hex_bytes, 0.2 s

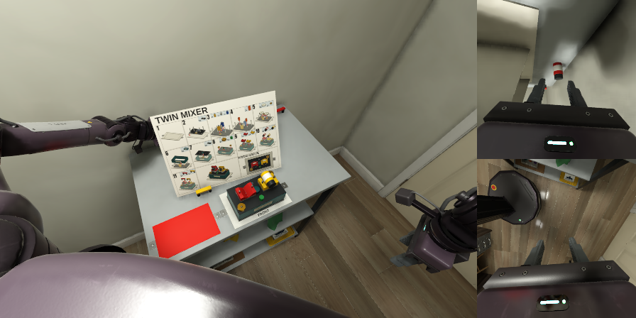R 374 500 111, 0 100 0, 69 0 73, 50. L -234 602 574, 60 62 50, -54 -15 83, 44. Base. Head 17 53. Camera 692, 0 80 60, 100 0 0

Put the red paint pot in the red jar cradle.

8008008008008008008B76EF8639D87CE6ED6C3987800800800800800
